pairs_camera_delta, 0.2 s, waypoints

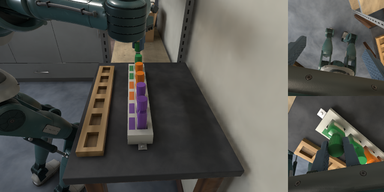R -24 -207 732, -3 80 60, 82 36 -44, 26. L -420 -632 784, -2 80 60, 83 36 -44, 110. Base. Camera 420, 3 -80 -60

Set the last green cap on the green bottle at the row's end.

R: position x=+0 y=+9 z=+7 rotation rx=+0.1 ry=+0.0 rz=+0.0 grip=-8 | L: position x=+0 y=+0 z=+0 | base forward=+0 left=+0 turn_left=+0.0
